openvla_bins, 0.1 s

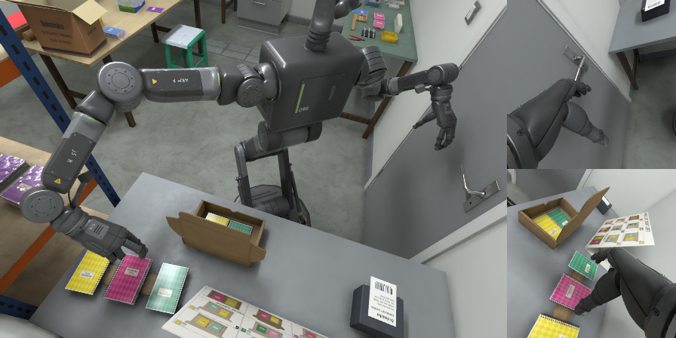R -348 209 686, -7 65 76, 98 20 -7, 96, tips 15 -12 123, 24 105 124, 7 106 126, -10 41 66, -21 39 60. L 658 -123 980, -8 61 79, -37 -75 55, 96, tips 15 12 123, 21 -106 124, 4 -106 125, -13 -107 122, -28 -104 102. Base. Camera 1689, 8 -61 -79

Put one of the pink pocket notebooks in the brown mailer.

124 141 134 128 128 127 255 128 128 128 128 128 128 128 128 128 128 128 128 128 128 128 128 128 128 128 128 128 255 128 128 128 128 128 128 128 128 128 128 128 128 128 128 128 128 128 128
